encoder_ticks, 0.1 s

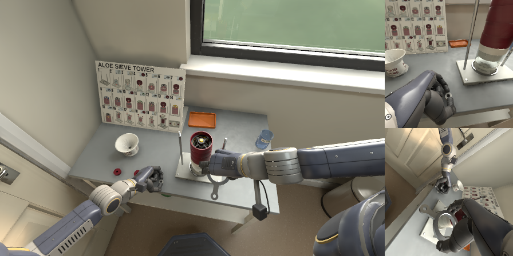R joints 61 94 -125 135 31 -30 26, 331 -114 152, 28 -8 -96, 31 95 2, 76, tips 15 1 124, 24 91 125, 7 92 125, -10 40 66, -21 39 59. L joints 94 42 -134 103 38 -24 40, 375 92 3, -5 -57 -82, -100 8 0, 5, tips 18 -32 106, 18 -60 108, 7 -44 68, -10 -41 60, -21 -41 54. Torso joints 608. Base. Head -5 52. Camera 108 -7 683, 62 -6 -78, -9 -100 0
2743,3122,630,3579,2404,1709,2348,76,15,1,124,24,91,125,7,92,125,-10,40,66,-21,39,59,3123,2530,522,3215,2477,1779,2507,5,18,-32,106,18,-60,108,7,-44,68,-10,-41,60,-21,-41,54,608,0,0,2048,1990,2635

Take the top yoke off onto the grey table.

2743,3122,630,3578,2404,1709,2348,61,15,11,125,24,90,126,7,90,125,-10,40,63,-21,39,57,3121,2527,518,3203,2477,1789,2504,2,18,-34,105,18,-57,107,7,-44,67,-10,-41,60,-21,-41,54,608,0,0,2048,1990,2635
